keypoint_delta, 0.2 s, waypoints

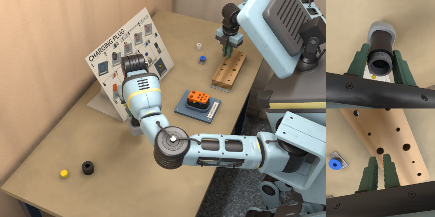R 287 1003 1326, 1 100 0, 74 -1 -67, 11. L -94 942 915, 0 100 1, -95 0 -32, 38. Base. Camera 1091, 0 71 70, 100 0 0

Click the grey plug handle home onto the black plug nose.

R500500500 L537489527535500520465500480
